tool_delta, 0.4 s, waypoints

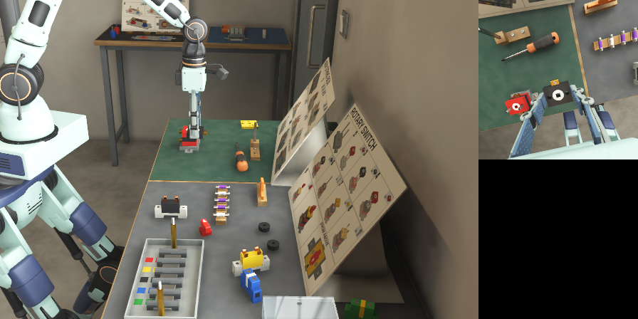R -114 553 1304, 0 100 0, 0 0 -100, 57. Base. Camera 681, 1 45 89, 100 -2 0

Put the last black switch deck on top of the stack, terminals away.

R500500500500500500491 B477564499
